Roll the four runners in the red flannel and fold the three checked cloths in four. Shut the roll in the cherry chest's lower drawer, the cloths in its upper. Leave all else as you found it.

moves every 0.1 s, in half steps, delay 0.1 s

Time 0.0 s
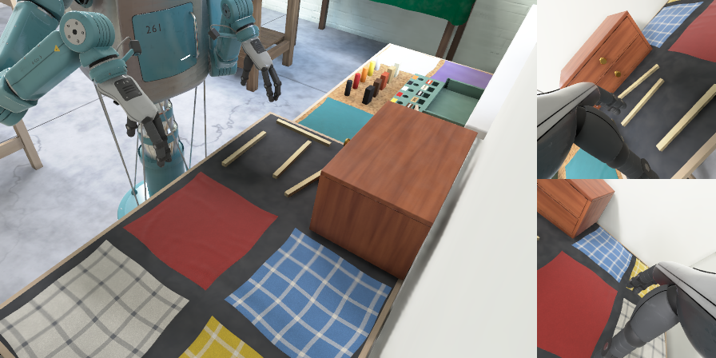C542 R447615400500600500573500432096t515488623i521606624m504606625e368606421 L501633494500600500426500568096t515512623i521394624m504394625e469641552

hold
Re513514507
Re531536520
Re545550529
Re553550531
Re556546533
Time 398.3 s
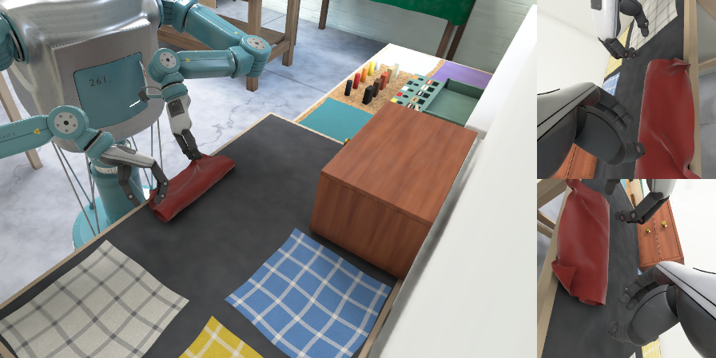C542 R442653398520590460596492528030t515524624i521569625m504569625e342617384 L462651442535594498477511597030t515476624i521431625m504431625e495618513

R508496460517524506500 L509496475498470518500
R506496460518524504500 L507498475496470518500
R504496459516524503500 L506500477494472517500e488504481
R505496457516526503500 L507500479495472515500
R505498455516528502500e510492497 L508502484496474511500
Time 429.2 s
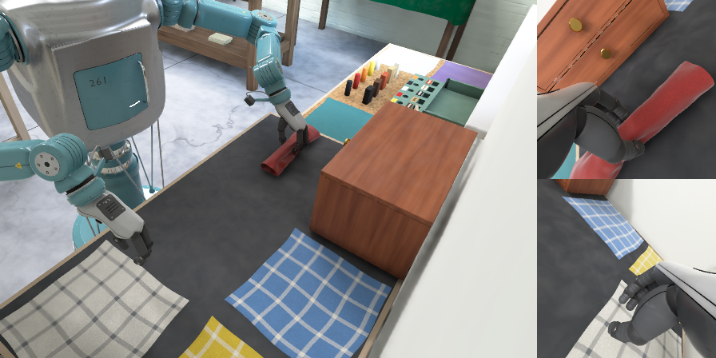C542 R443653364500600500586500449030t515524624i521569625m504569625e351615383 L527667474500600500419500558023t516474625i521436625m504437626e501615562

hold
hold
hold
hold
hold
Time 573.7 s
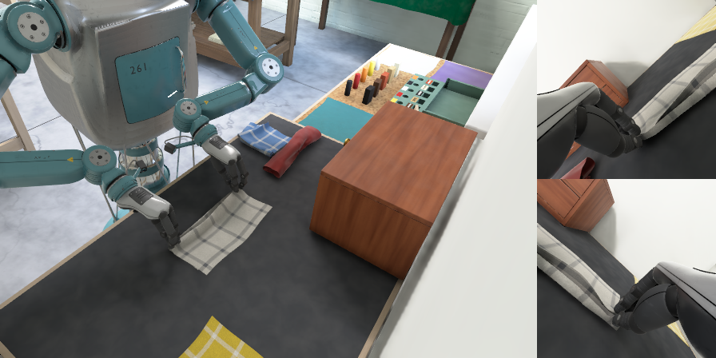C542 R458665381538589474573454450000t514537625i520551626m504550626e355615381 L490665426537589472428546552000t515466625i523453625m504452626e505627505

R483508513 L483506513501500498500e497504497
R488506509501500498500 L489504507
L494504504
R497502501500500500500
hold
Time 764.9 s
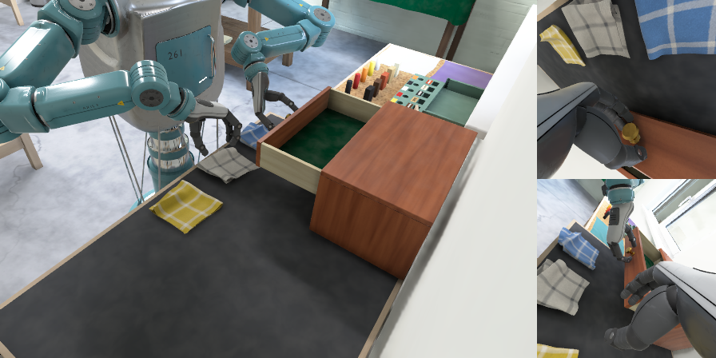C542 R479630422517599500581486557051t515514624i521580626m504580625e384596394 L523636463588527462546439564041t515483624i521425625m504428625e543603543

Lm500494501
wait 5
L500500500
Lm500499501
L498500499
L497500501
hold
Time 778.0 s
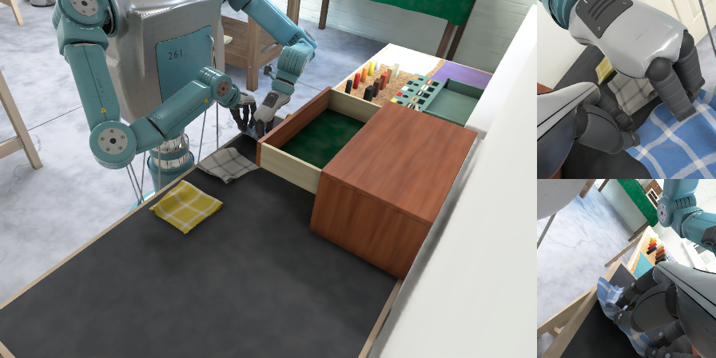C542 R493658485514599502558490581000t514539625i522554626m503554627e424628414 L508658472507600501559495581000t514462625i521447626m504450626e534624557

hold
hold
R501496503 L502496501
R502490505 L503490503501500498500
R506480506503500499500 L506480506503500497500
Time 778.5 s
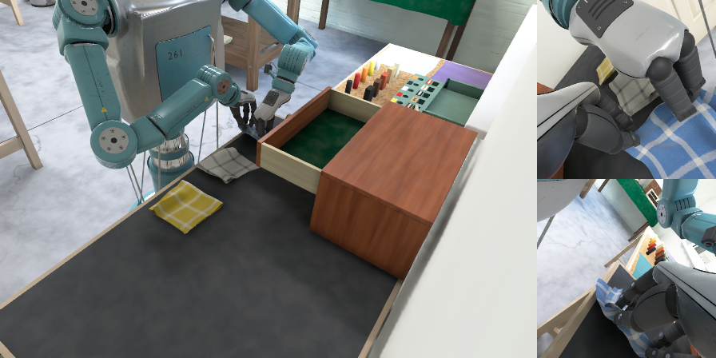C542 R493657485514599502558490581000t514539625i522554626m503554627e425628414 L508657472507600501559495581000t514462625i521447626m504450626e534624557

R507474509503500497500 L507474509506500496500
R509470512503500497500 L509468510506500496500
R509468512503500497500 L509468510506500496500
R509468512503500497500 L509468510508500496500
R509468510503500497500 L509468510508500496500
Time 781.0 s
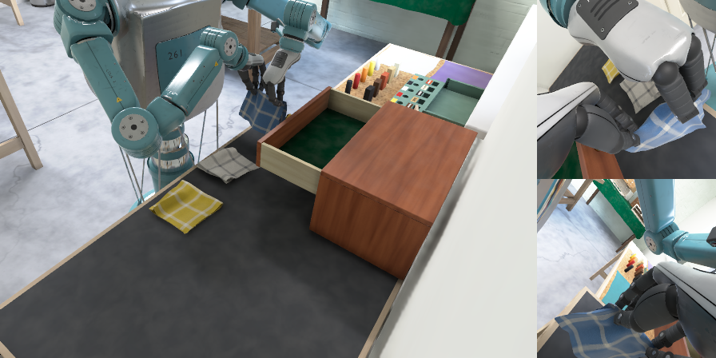C542 R499631492521597510556480580000t514539625i522554626m503554627e438621416 L515631479516598513557480579000t514462625i521447626m504450626e543609551

hold
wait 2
R502492501 L502492501
R504484501 L504482499499500497500
R506472500499500497500 L506468500497500497500
R508460501498500495500 L508456501497500497500
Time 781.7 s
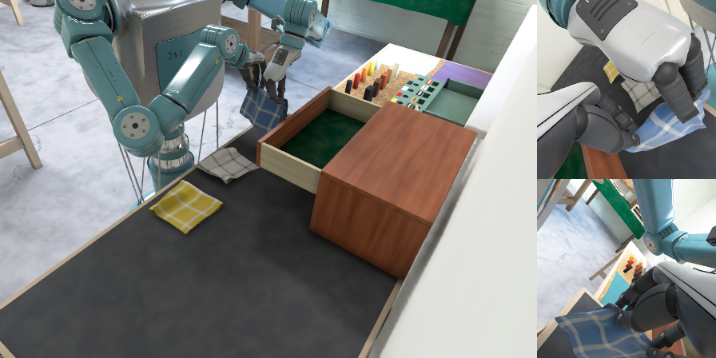C542 R500629492521597510556480580000t514539625i522554626m503554627e439620416 L515629479517598513557479579000t514462625i521447626m504450626e543608551

R510454501496500494500 L512450502498500495500
R512452502495500496500 L513448500498500495500
R513452500497500497500 L513448500498500495500
R513452500498500495500 L513448500498500495500
R513452500498500495500 L513448500495500496500
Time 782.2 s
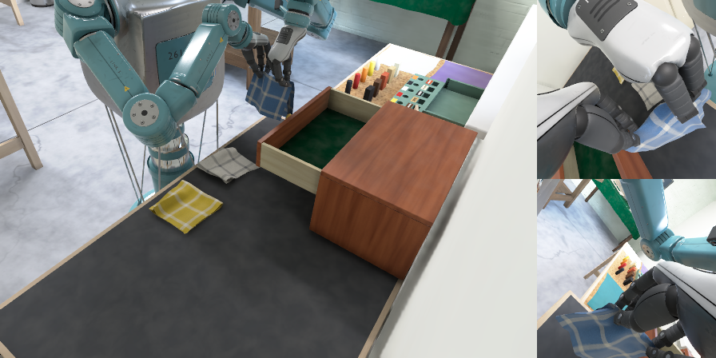C542 R503617492525597507555480581000t514539625i522554626m503554627e446612416 L519615479521597510556479580000t514462625i521447626m504450626e545601548

R512452502498500495500 L513450500497500497500
R515456499496500494500 L515450499498500495500e510456497
R520458497496500492500 L518452496496500492500e511448504
R527462495496500492500 L525456494497498490500e509454503
R530464494497500490500 L532460494497498490500
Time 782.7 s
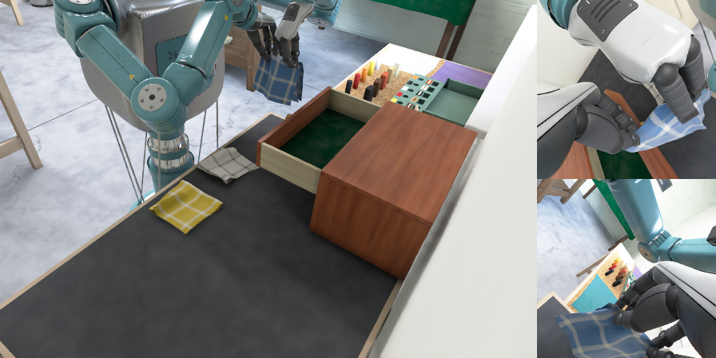C542 R507605492530595504554479581000t514539625i522554626m503554627e452604417 L523602478526596507555479581000t514462625i521448626m504450626e548591547

R533466490495498490500 L532460492497500490500
R533468490495498490500 L533458490495500490500
R533468490497500490500 L533460490495500490500e502464501
R535468491497500490500 L535462491497500490500e503458510
R538476488497500490500 L538470490496500492500e502466507
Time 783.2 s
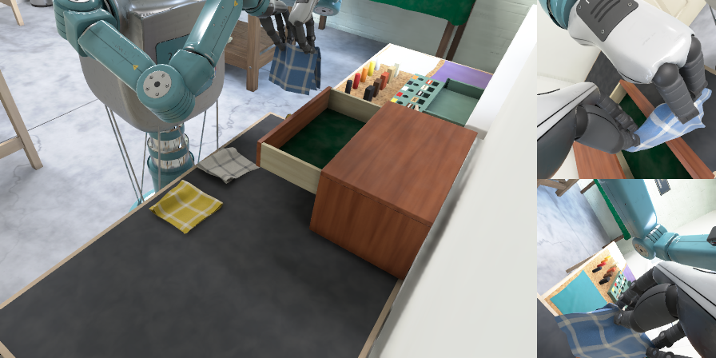C542 R517596489538592501552478583000t514539625i522554626m503554627e456597418 L532591476535594504553477582000t514462625i521448626m504450626e548582547

R541484485498500493500 L541480487496498492500
R546492482500500494500 L546488482498498493500
R548496483500498494500 L547494481500500494500
R549498481 L547496481499500496500
R549498481499500496500 L549496481499500496500
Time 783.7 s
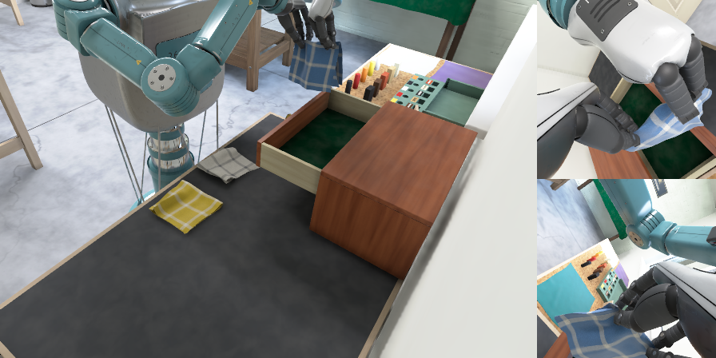C542 R529592485544590500549476583000t514539625i522554626m503554627e458594420 L544587472540592503551475582000t514462625i521448626m504450626e548576546

R547500481500500494500 L549498481500498494500
R545504482500500494500 L545502482
R540512484 L540508484499500496500
R534518487501498498500 L534516487499500496500
R532520488501498496500 L532520488501498496500
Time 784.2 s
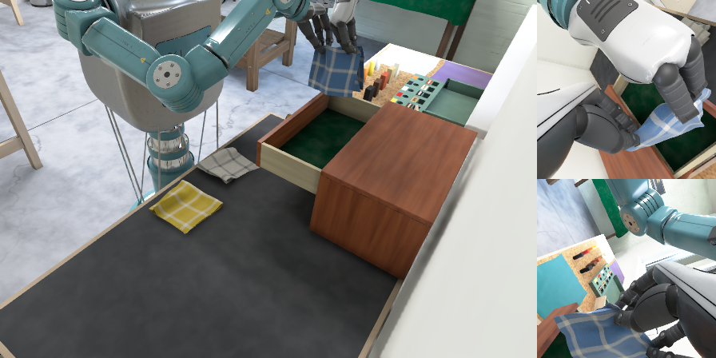C542 R541594480546589500548474584000t514539625i522554626m503554627e460594422 L556588467543590503549473583000t514462625i521448626m504450626e548575543

R530522487 L530522487
R530522487503500499500 L530522487503500499500
R527522488503500499500 L529522489
R522516493 L522516491501498498500
R515510495501500498500 L513510494
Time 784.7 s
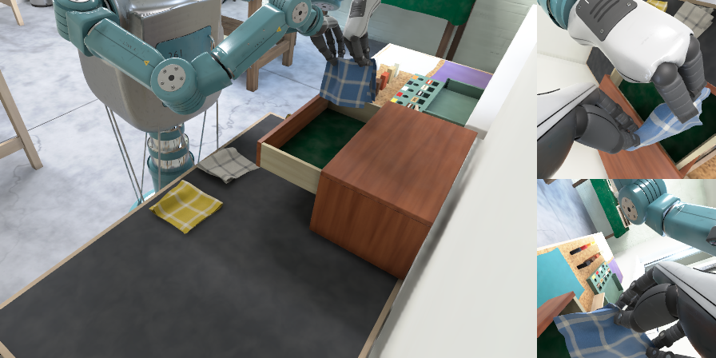C542 R549599477548588503547472584000t514539625i522554626m503554627e461596425 L564594464544590505548471583000t514462625i521448626m504450626e547577541

R507504498 L505504498501500498500
hold
hold
hold
hold
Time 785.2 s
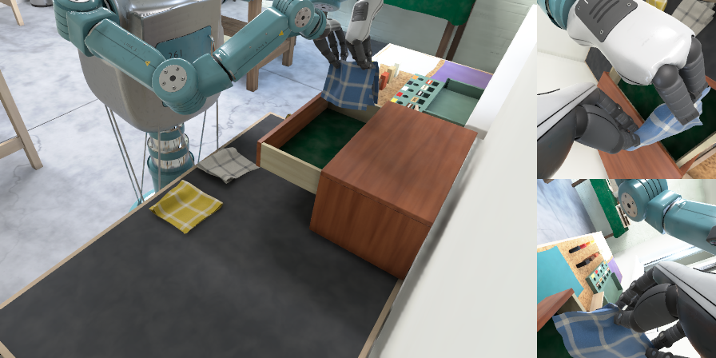C542 R550600477548587503547471584000t514539625i522554626m503554627e461597425 L565594464545589506548471583000t514462625i521448626m504450626e547577540

hold
hold
hold
hold
hold
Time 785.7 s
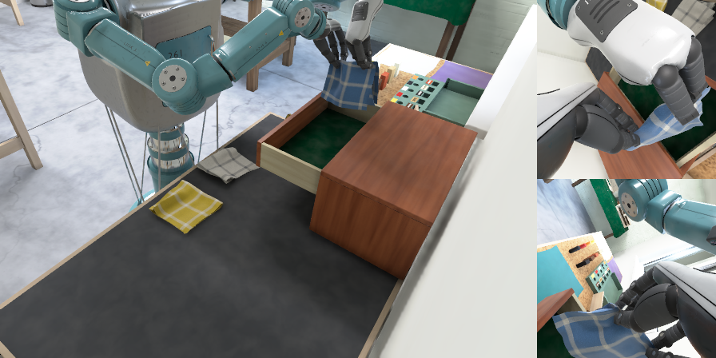C542 R550600477549587503547471583000t514539625i522554626m503554627e461597425 L565594464545589506548471583000t514462625i521448626m504450626e547577540

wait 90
R501504503 L502504501
R503510503 L504508501500502500500
R506518506500502500500 L507516505
R507524509498504499500 L508522507498504499500
R509528510499504497500 L507526509
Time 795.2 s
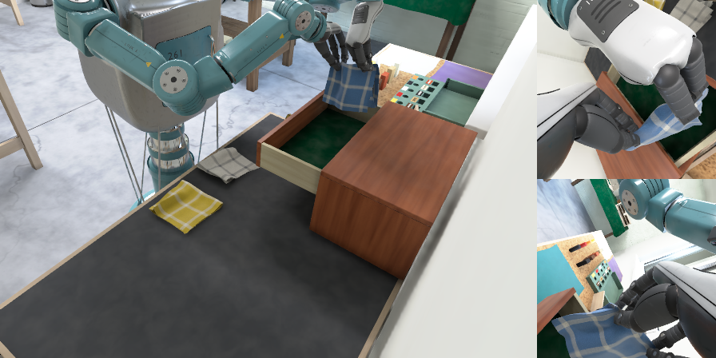C542 R551603477549587502548471583000t514539625i522554626m503554627e461598426 L566597464545589505549471582000t514462625i521448626m504450626e547578541

R509526510499504496500 L506526508499504497500
R506528506498504495500 L505524504498504495500
R505528504496504494500 L503522503496504492500
R504528501496502494500 L501522503496504492500
R504526501498502493500 L500522500498504495500
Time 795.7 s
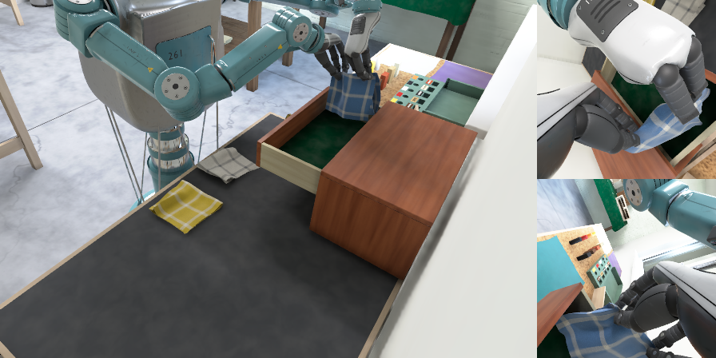C542 R553610479552585498550472582000t514539625i522554626m503554627e461602427 L567603466549587501551471581000t514462625i521448626m504450626e548583545

R501522498498502495500 L499518497499502497500
R497518497499502497500 L498516495499500497500
R496514494 L496514494
R496512494 L494512492
R494510492502500501500 L494512492502500501500
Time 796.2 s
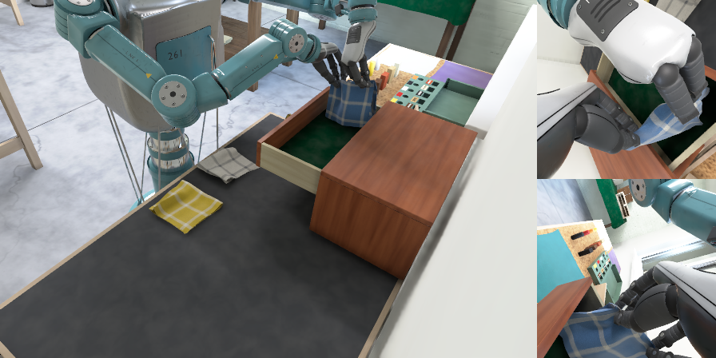C542 R553615478555584496550471582000t513539625i522554626m503554627e458607427 L567608465551586499550470581000t514462625i521448626m504450626e548586547

R494510492 L494512492
R496508494 L496508494501500503500
R497504497499500502500 L498506495
hold
hold
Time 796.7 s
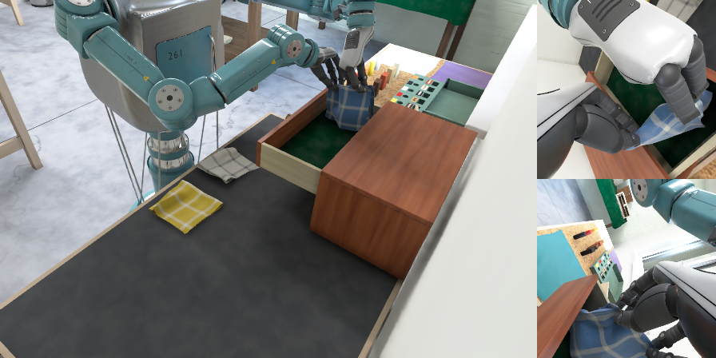C542 R552617477554584497550471582000t513539625i522554626m503554627e457608426 L566610463550586500551470581000t514462625i521448626m504450626e548587545

hold
hold
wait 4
R500502500502498501500 L502500501500498500500
R499502497504494501500 L502502501502496501500
R498500495503490503500 L503504499503490503500
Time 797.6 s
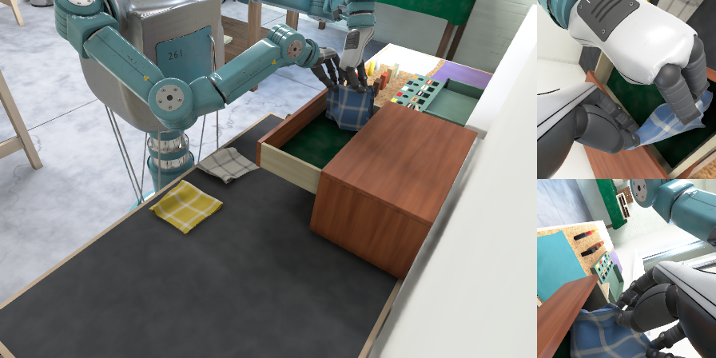C542 R552617477554584498549471582000t513539625i522554626m503554627e457608426 L566610463550587501550470581000t514462625i521448626m504450626e548587545

R496500492502486505500 L503504499504486506500
R496500492504486506500 L504504499504486506500
R496500492506484506500 L504504499504486506500
R496500492506484506500 L504506499504484506500
R496500492504484506500 L503506499506484506500
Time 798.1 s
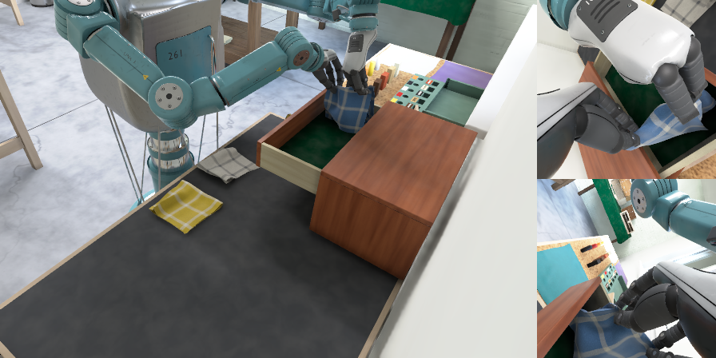C542 R551617475549587508540469586000t514539625i522554626m503554627e457607425 L566611463545589510541469586000t514462625i521448626m504450626e547587542

R496502492504486508500 L504506501506484506500
R496500492506486508500 L504506501504484506500
R498500493506486508500 L504506501504486508500
R498500493503486510500 L504508501505488510500
R500500494502486511500e512474508 L504508501505488510500
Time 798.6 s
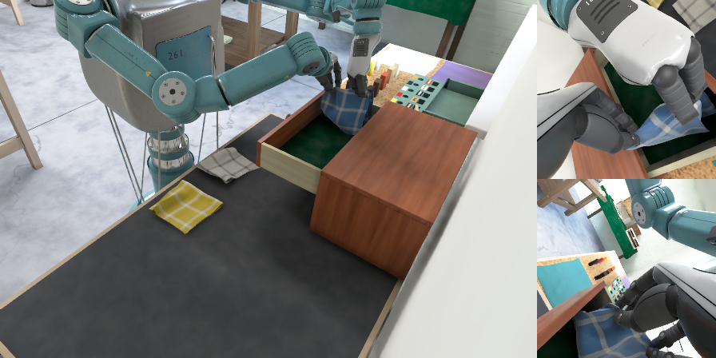C542 R550618474541589519530467590000t514539625i522554626m503554627e459604427 L567613464537591520531467589000t514462625i521448626m504450626e546586539

R499502496504486512500 L504508501505486510500
R499500496504488512500e516470510 L503508503502486511500
R499500496504488512500 L503510503502488511500
R499500496502488511500 L505510504505488510500
R499500496503488510500e517468519 L504508501505488510500e498492493
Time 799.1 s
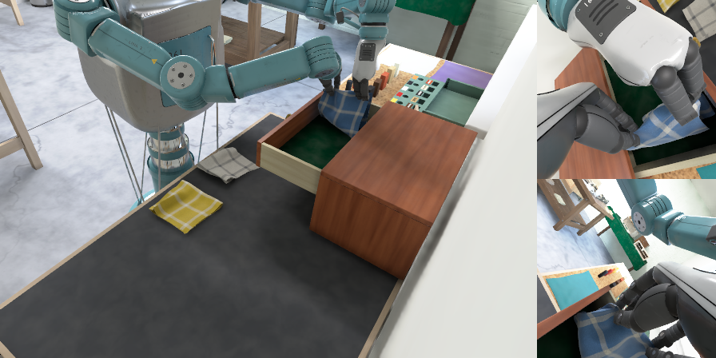C542 R549618473529592526522467592000t514539625i522554626m503554627e464597430 L568616465525593527524467591000t514462625i521448626m504450626e546586537

R499500496504492508500 L504506501504490508500
R499500497502494505500 L501504503501494504500
hold
L502500501
hold
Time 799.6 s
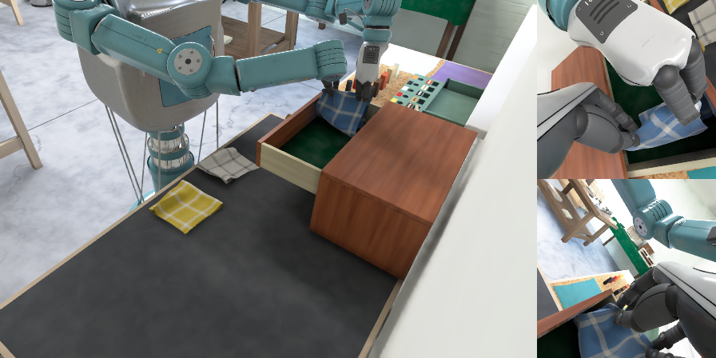C542 R548618472523593530518466592000t514539625i522554626m503554627e467592434 L568617466518594530520467592000t514462625i521448626m504450626e546585536

hold
L500500500
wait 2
R497502497500502500500e496498488 L499502497502502501500
R496504494500504500500e492498480 L496502492502504501500
R495504490500508500500e486504474 L490504486499508502500
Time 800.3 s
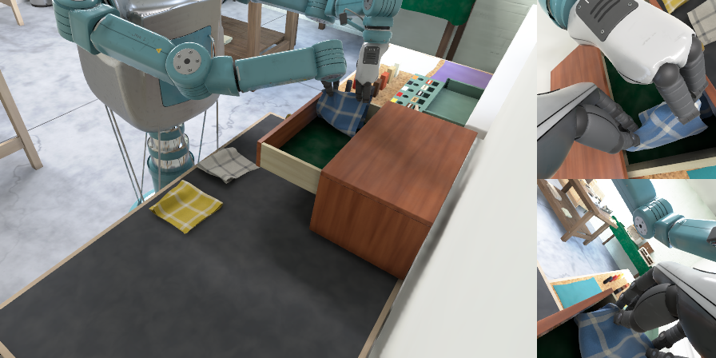C542 R548618472523593529519466592000t514539625i522554626m503554627e467592433 L568617465518593531521466592000t514462625i521448626m504450626e545585536

R491506488499510502500e481510470 L488508481499510502500
R490508486501512503500 L487510476500512500500
R488508485502514501500 L486508474500514500500
R486508485502514501500 L483508475501514503500
R486510485501514503500 L483510475501514503500
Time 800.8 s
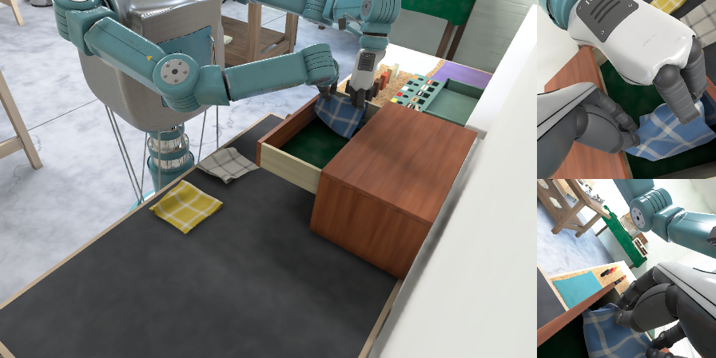C542 R546620468525593527529466590000t514539625i522554626m503554627e462595425 L565619459520594528531466589000t514462625i521448626m504450626e544585531

R489512483501512503500 L485512476499512502500
R490514481499510502500 L485514476499512502500
R489514483499510502500 L483516475499512502500
R487516483499512502500 L483518475500510500500
R488516481499512502500 L483518475499510502500
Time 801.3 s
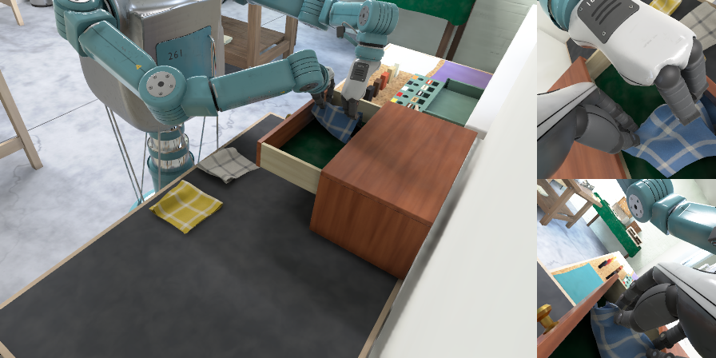C542 R543623464526594524540467586000t514539625i522554626m503554627e456599419 L560623453522594526541467585000t514462625i521448626m504450626e540586524

R487516483499510502500 L485518476497510501500
R489516483499508502500 L485518476497510501500
R489518483499508502500 L486520478499508502500
R489520483499508504500 L486518480499508504500
R488520485499506504500 L487520483497506503500
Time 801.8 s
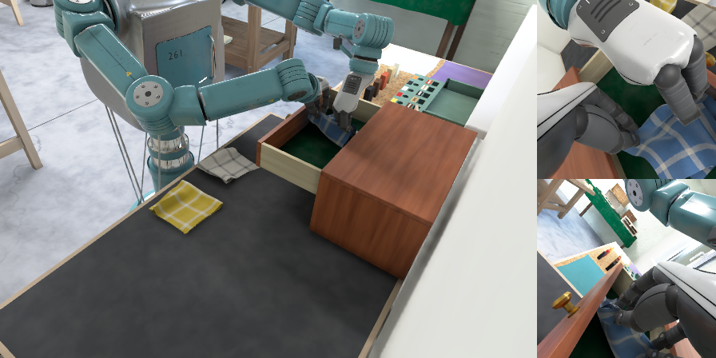C542 R540628459527594521548468582000t514539625i522554626m503554627e450602414 L556628446522595524549468581000t514462625i521448626m504450626e537587519

R490518486499506504500 L489520483497506501500
R492518487497506503500 L489520483499506502500
R493514489 L492514487499504502500
R496510492500502500500 L495510490499502502500
R499504496500502500500
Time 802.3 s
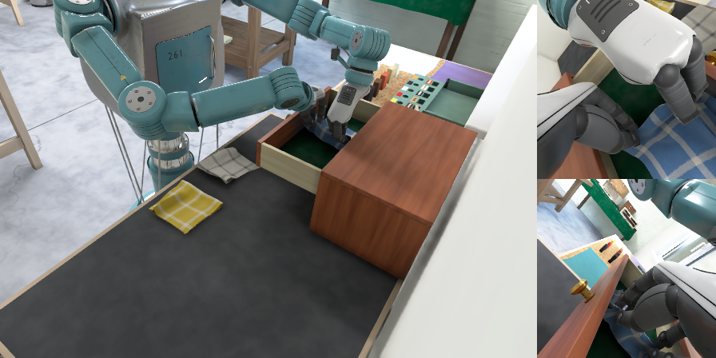C542 R537632455525595518552471580000t514539625i522554626m503554627e447604412 L553632442521595521553471579000t514462625i521448626m504450626e534589515

R498502499 L499502497
hold
R500500500
hold
R500500500 L500502500497502501500
R498504499497502501500 L499504497
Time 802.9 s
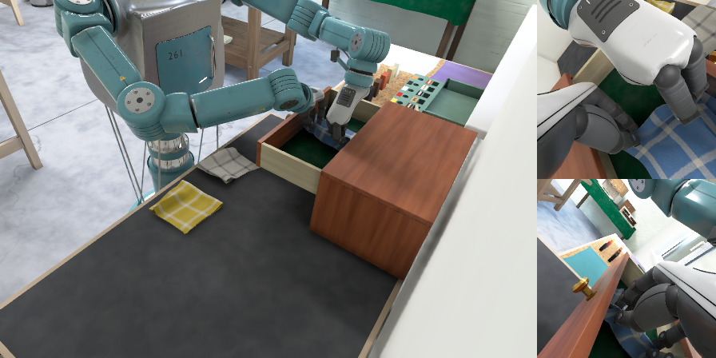C542 R537633455525595518553471580000t514539625i522554626m503554627e446604411 L553633442521596521554471579000t514462625i521448626m504450626e533589514

R497508497497502503500 L498508495497502503500
R496510494497502503500 L496510492497502503500
R496512492494502504500 L496512492495502502500
R498514493494502504500 L496512492494502504500
R498512495494502504500 L498512495494502506500
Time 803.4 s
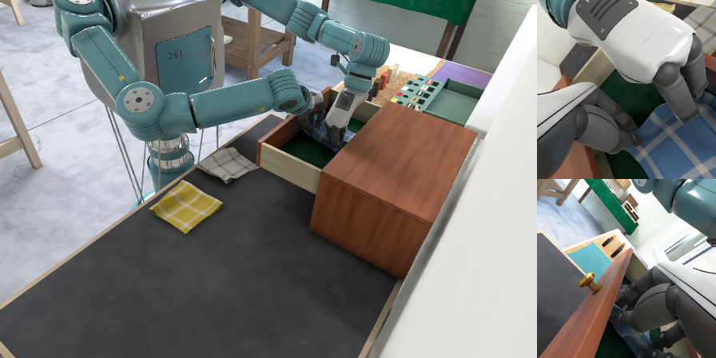C542 R536635453523596514555476580000t514539625i522554626m503554627e446604411 L552636440519597517556475579000t514462625i521448626m504450626e533590514

R497512497494502504500 L498512495494500506500
R497510497492502506500 L497510497492500504500
R497510497492502506500 L497508497492500504500
R498508499494500504500 L499508497494500504500
R498506499497500503500 L499506497497500503500
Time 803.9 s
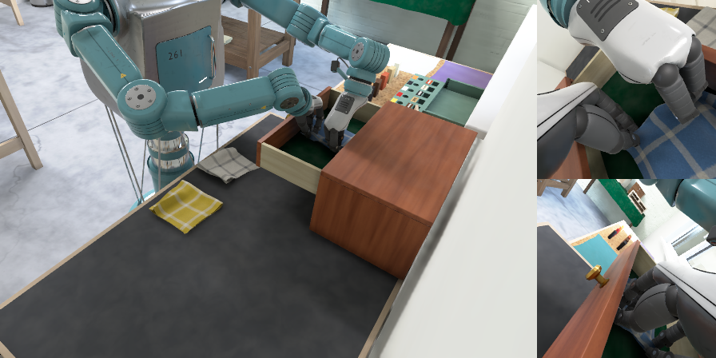C542 R536638452519598507557483580000t514539625i522554626m503554627e446603411 L551638439514598511557483580000t514462625i521448626m504450626e533593515

L500504500497502501500
L500502500
hold
hold
L501500498
L499498497t502488496i500508497m500501498
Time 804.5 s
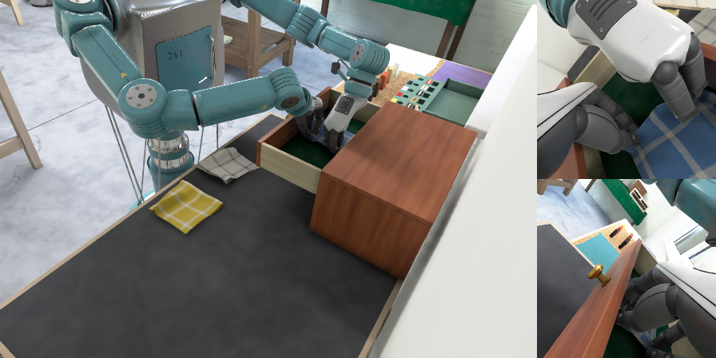C542 R535639452518598507557484580000t514539625i522554626m503554627e447602411 L551639439513599509558485580000t514462625i521448626m504450626e533594516

L498498495t501499498i500498499m500493499
L498498495t501508499i500489500m500486500
L497498497t500511500i500486500m500487501
L499496497i500489500
L499498497i500496499m500497500
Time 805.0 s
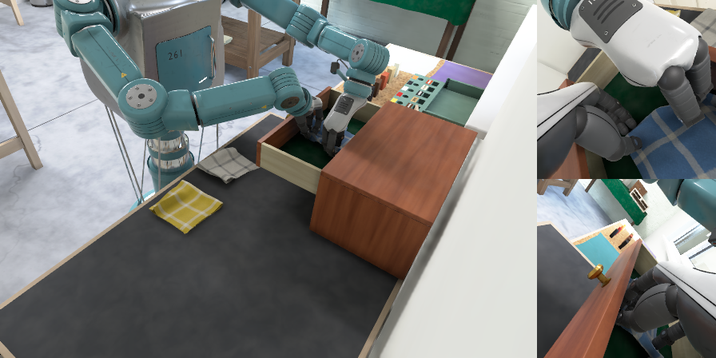C542 R535639452518598507557484580000t514539625i522554626m503554627e447602411 L550638438513599509558485580018t515469624i521436626m504436626e533594515

L497498497t500501500
hold
hold
hold
L501496498
L499490497502498501500
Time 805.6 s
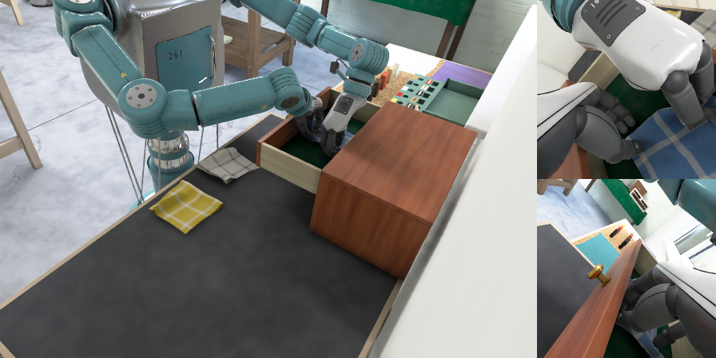C542 R535639452518598507557484580000t514539625i522554626m503554627e447602411 L550638437513599509558485580022t515472624i521435625m504435625e532594514

L497484497503498499500
L498478499
L503472510502500494500
L507470522501500492500
L512472532501498492500
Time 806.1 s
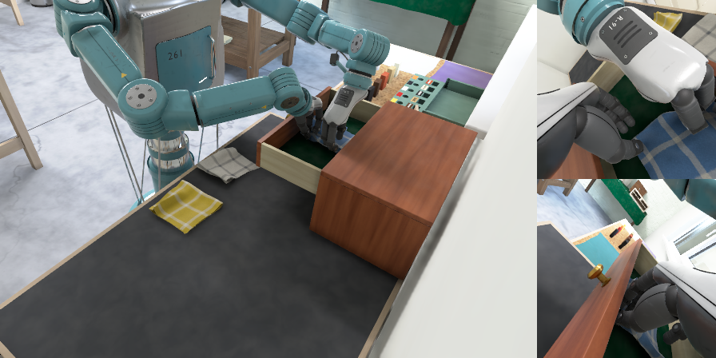C542 R535639452518598507557484580000t514539625i522554626m503554627e447602411 L550632438516598511557482580022t515472624i521434625m504435625e533591514

L516476540501498492500e529498544
L519486547500500489500e532502554
L524494553500500489500
L524502557500500489500
L524502557500500489500
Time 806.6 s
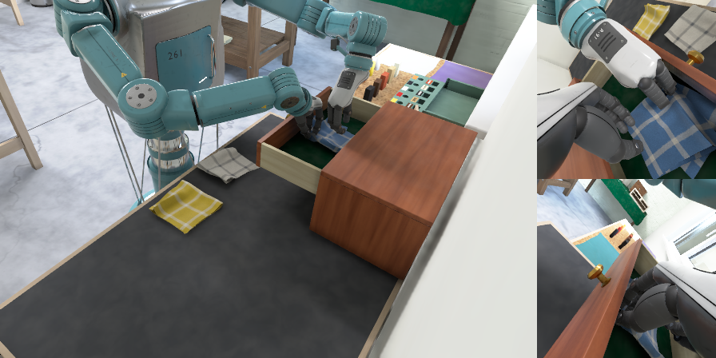C542 R535639452518598507557484580000t514539625i522554626m503554627e447602411 L556628450526596510554477581022t515472624i521434625m504435625e541592527

L522506557501498490500
L522508552501498492500
L520514545500500494500
L516516538500500494500
L514520533502498494500
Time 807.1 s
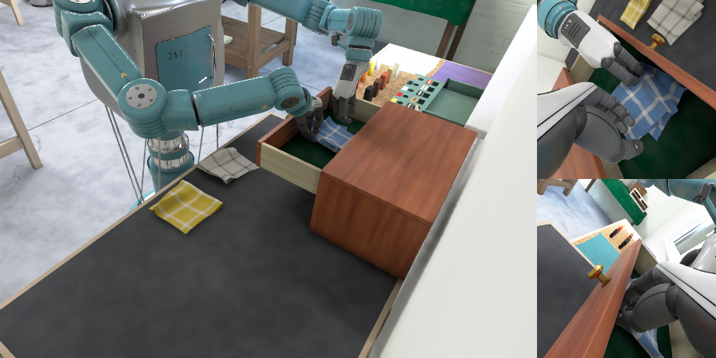C542 R535639452518598507557484580000t514539625i522554626m503554627e447602411 L562630464533594510552473581022t515472624i521434625m504435625e545596542

L513518528501498496500
L511514523501500496500
L507510515
hold
L502502501
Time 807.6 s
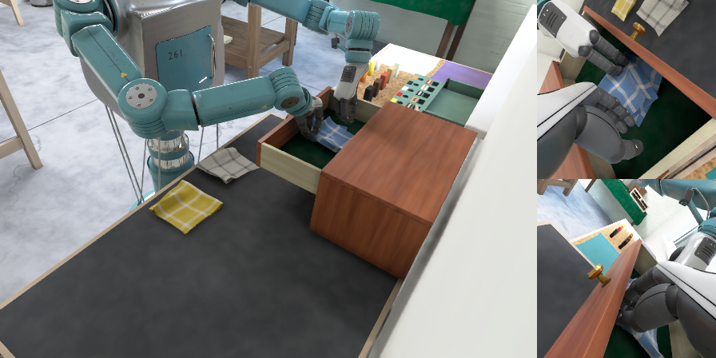C542 R535639452518598507557484580000t514539625i522554626m503554627e447602411 L564634470537592511550470581022t515472624i521434625m504435625e546598549

hold
L500500500
hold
L500502500
L500506500
L500510500
L500512500
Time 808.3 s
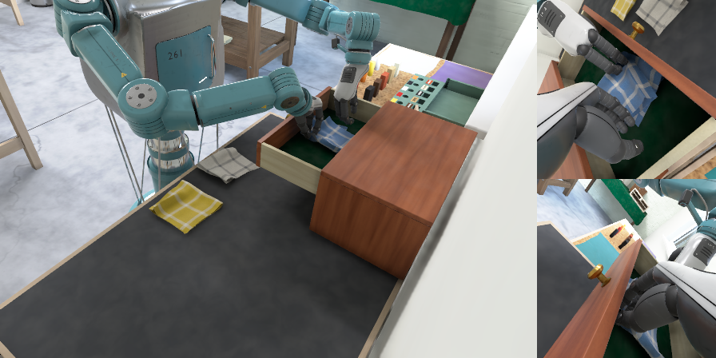C542 R535639452518598507557484580000t514539625i522554626m503554627e447602411 L565634470537592511550470581022t515472624i521434625m504435625e546598549

L500514500
L500514500
L500512500
L500508500
hold
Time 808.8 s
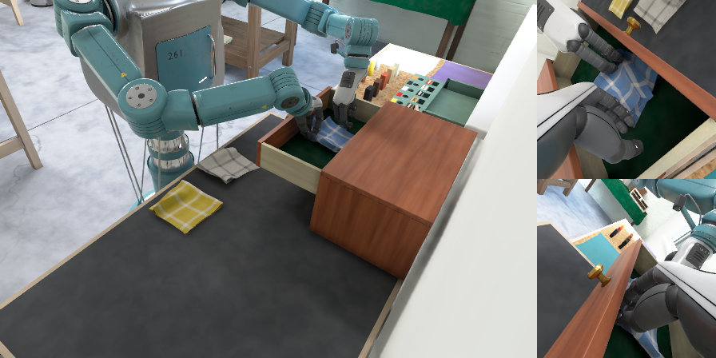C542 R535639452518598507557484580000t514539625i522554626m503554627e447602411 L564638470537592511550470581022t515472624i521434625m504435625e546600549

hold
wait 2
L500502500
L500504500
L500506500
L500506500
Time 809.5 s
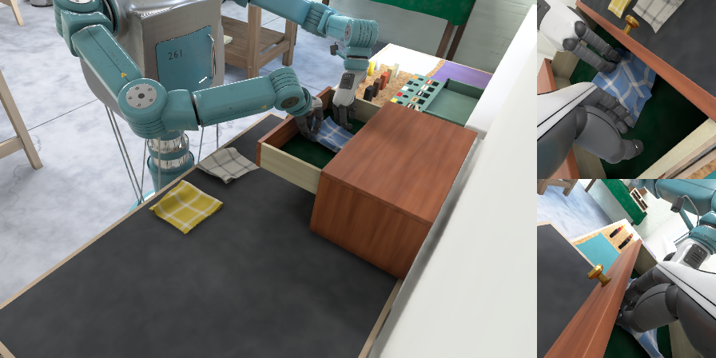C542 R535639452518598507557484580000t514539625i522554626m503554627e447602411 L564639470537592511550470581022t515472624i521435625m504435625e546600549

L502506501i500500501
hold
hold
L503506499i501498501
L506506496i501497501
L510506495
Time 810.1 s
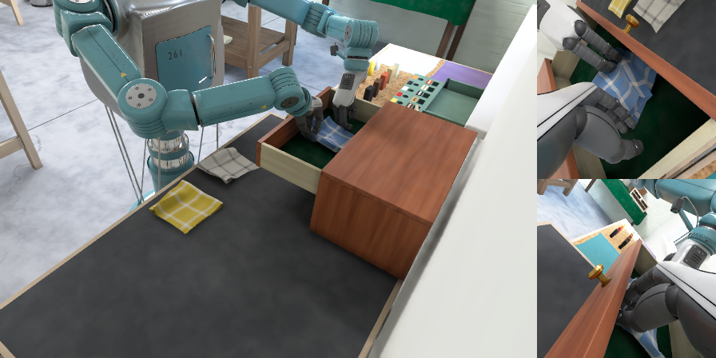C542 R535639452518598507557484580000t514539625i522554626m503554627e447602411 L565639469536592511550470581021t515472624i521437625m504435625e546601549

L511504493i500495501
L511504493
L511506493i500494501
L511506493i500494501
L512504491
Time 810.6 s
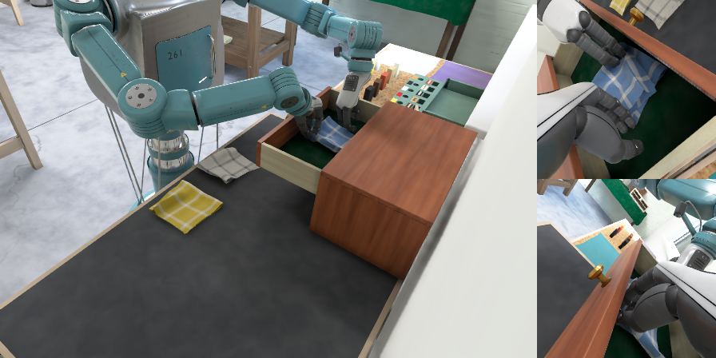C542 R535639452518598507557484580000t514539625i522554626m503554627e447602411 L567639468536592511550470581021t515472624i521437625m504435625e545600547

L512506491i500494501
L511506493
L508506494i500494501
Li500494502
hold
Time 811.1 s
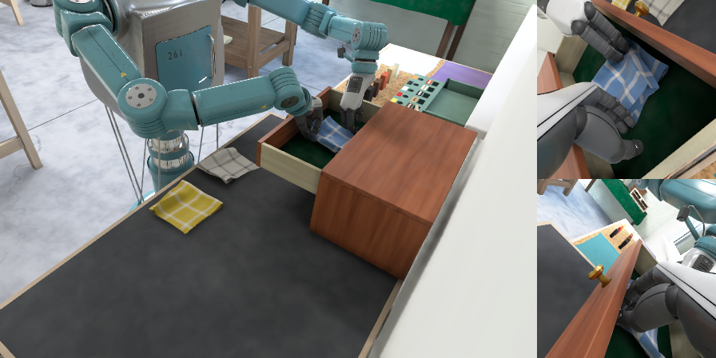C542 R535639452518598507557484580000t514539625i522554626m503554627e447602411 L569639466536593511550470581022t515472624i521435625m504435625e545599544

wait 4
L502506501
hold
L505506498
L509506493i501494501
L510506491
L510506491
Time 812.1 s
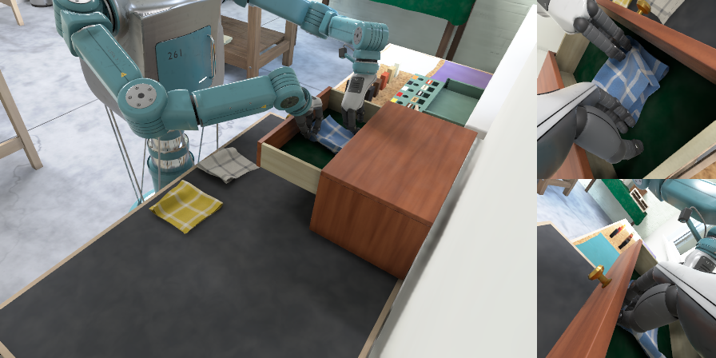C542 R535639452518598507557484580000t514539625i522554626m503554627e447602411 L570638465536593511550470581022t515472624i521434626m504435625e545599543

L511506493
L511504493
L510506491
L510506491i500496500
L509506493i499497500
